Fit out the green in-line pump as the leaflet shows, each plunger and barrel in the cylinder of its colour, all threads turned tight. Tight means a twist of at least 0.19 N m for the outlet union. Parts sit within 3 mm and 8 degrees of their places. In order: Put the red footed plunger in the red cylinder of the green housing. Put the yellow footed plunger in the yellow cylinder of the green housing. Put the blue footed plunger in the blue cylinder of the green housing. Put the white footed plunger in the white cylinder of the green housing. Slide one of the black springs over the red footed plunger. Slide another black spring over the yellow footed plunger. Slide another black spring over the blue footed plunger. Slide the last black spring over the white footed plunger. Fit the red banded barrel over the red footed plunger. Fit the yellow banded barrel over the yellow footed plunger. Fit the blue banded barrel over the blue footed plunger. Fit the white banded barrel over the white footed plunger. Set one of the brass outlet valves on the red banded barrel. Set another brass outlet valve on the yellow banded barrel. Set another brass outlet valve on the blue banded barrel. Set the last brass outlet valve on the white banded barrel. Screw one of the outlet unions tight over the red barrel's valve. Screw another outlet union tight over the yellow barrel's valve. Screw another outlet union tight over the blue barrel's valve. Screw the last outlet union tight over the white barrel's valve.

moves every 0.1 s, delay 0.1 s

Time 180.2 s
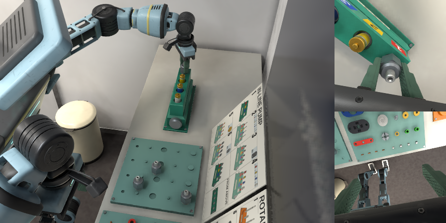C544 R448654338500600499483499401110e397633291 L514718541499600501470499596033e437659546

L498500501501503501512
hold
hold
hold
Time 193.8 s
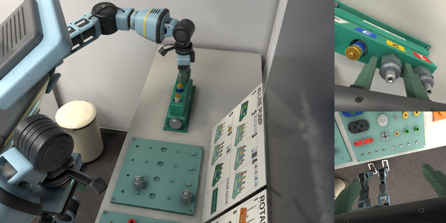C544 R448654338500600499483499401110e397633291 L512717526498600501499499600046e438657546

L500500500500458500500e500498500
L499500501500450500500
L500499500501446500500
L500500500501444500500e500498500
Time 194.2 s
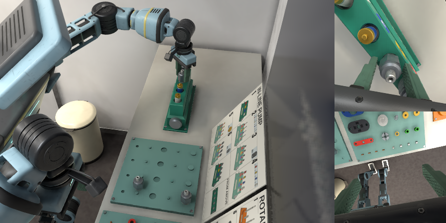C544 R448654338500600499483499401110e397633291 L512717526498600501438498579046e438657545

L500500500500444500500
L500500500500444500500
L500500500501444500500e500498500
L500500500501444500500
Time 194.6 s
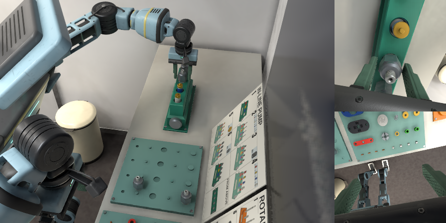C544 R448654338500600499483499401110e397633291 L512717526498600501400498507046e438657545

L500500500501444500500
L499501501501444500500e500498501
L500500500500444500500
L500499499500444500500
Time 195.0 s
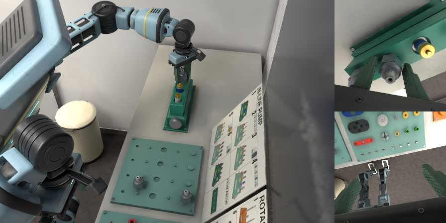C544 R448654338500600499483499401110e397633291 L511717526498600501428499431046e438656545

L500500500501444500500e500498500
L500500500501444500500
L500500500500444500500e500497500
L500501500500444500500
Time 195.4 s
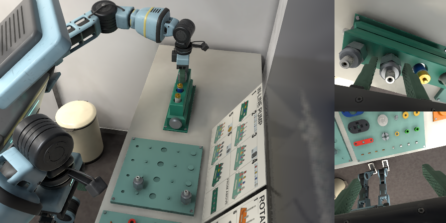C544 R448654338500600499483499401110e396633291 L511717526498600501503501400046e438655545

L500500500501444500500
Re500500501 L500500500501444500500e500497500
L500499500501444499500
L500499500501444500500
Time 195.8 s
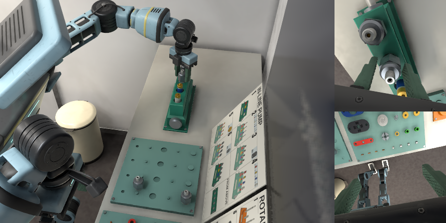C544 R448654338500600499483499401110e396633291 L512717526498600501576502435046e438655545

L500500500500444500500e500498499
L500501500500444500500
L500500500501447499500
L500500500501452500500e499498499
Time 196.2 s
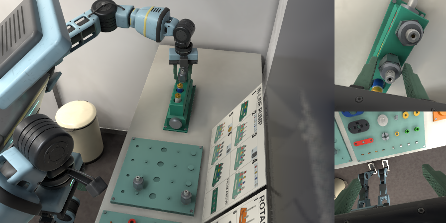C544 R448654338500600499483499401110e396633291 L512717526498600501600502502046e438654545

L500500500500465500500
L500500500500483500500
L500499500
hold
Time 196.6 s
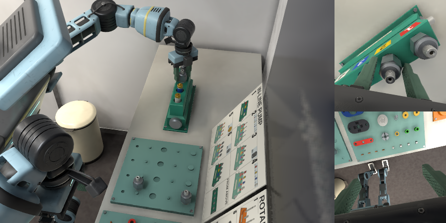C544 R448654338500600499483499401110e396633291 L511717526498600501586501551046e438653545

hold
L500500500500500500460
L500501500500500500460
L500501500500500500460
L500500500500500500490
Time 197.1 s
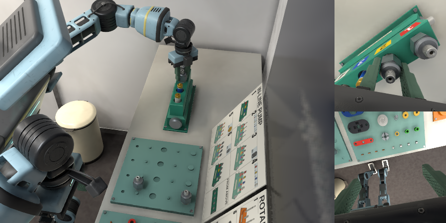C544 R448654338500600499483499401110e396633291 L512717526498600501586501551033e438653545

L500500500500510500490
L500501500500528500490
L500501500499543500500e500500500
L500501500499551500500
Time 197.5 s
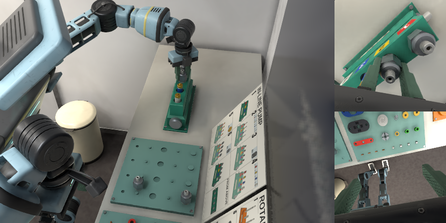C544 R448654338500600499483499401110e396633291 L512717526498600501594501534033e438654545

L500501500499555500500
L500501500499556501500e501501499
L500501500499556501500
L500501500499556501500
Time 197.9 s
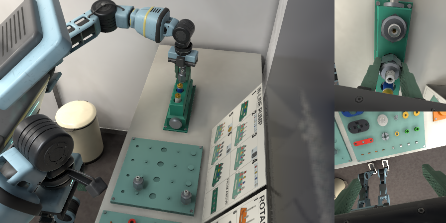C544 R448654338500600499483499401110e396633291 L512717526499600502594502467033e438654545

L499501500499556501500
L499501500499556501500e501501500
L499501500499556502500
L499501500499556502500
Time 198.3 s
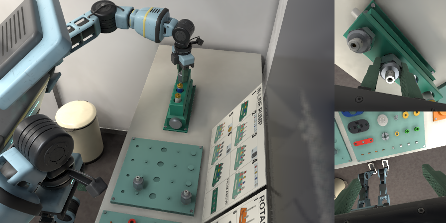C544 R448654338500600499483499401110e396633291 L512717526499600501529502404033e437655546

Re500500501 L499501500499556501500e501500499
L499501500500556501500
L499501500500556501500
L499501500500556501500
